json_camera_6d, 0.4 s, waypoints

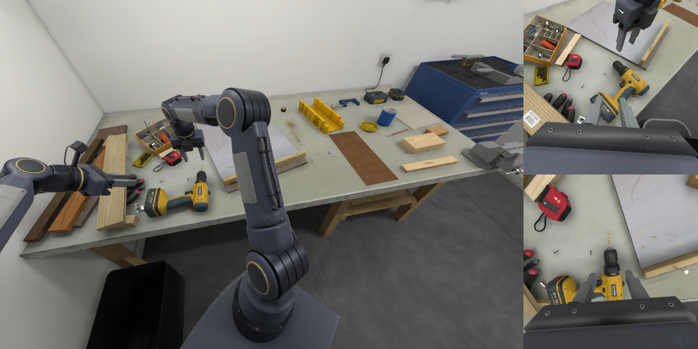R -272 -69 785, -3 61 79, 98 -12 13, 53. L -435 19 632, 38 5 92, 83 42 -37, 30. Camera 707, 0 -66 -75
{"right": {"position": [-0.272, -0.069, 0.785], "rotation": [-0.181, -0.779, 0.601, 0.983, -0.124, 0.135], "gripper": 0.053}, "left": {"position": [-0.435, 0.019, 0.632], "rotation": [0.406, -0.906, -0.118, 0.829, 0.420, -0.370], "gripper": 0.030}}

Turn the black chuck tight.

{"done": true}
